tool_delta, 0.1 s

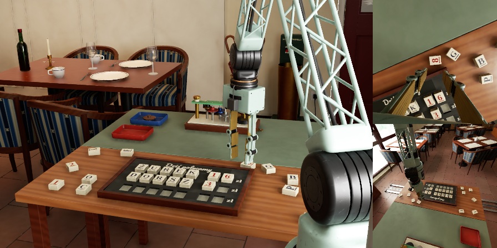R 175 621 1459, -2 100 -1, 66 0 -75, 56. Base. Camera 690, -1 33 94, 100 2 0

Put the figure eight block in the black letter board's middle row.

R535495508500502478500
